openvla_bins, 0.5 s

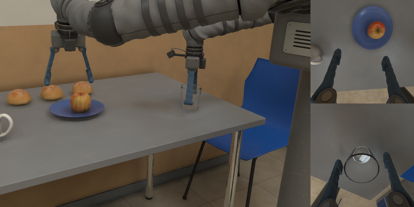R 139 -28 1374, -3 94 33, 24 -32 92, 124. L -280 -77 1155, -9 87 48, 94 -9 34, 124. Camera 479, 4 -94 -33

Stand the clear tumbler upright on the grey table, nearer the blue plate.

128 128 128 128 128 128 90 128 128 128 128 128 128 255
